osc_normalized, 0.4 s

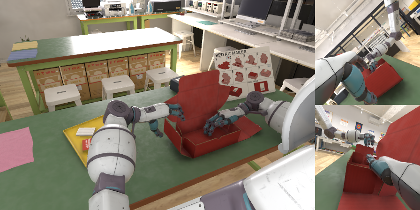R 627 -171 -1, -13 53 -84, 39 81 44, 0, tips 71 128 91, 30 112 155, 6 123 157. L 668 87 130, 7 -58 -81, 13 81 -57, 95, tips 21 0 153, 30 -115 155, 5 -115 154. Base. Camera 54 486 685, 75 -41 -53, -48 -88 -1

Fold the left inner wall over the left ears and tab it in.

[0.000, 0.000, 0.000, 0.000, 0.000, 0.000, 1.00, 0.000, 0.000, 0.000, 0.000, 0.000, 0.000, 0.000, 0.000, 0.000, -0.007, -0.070, -0.236, -0.105, 0.006, -0.014, -0.59, 0.000, 0.000, 0.000, 0.000, 0.000, 0.000, 0.000, 0.000, 0.000, 0.000, 0.000, 0.000]
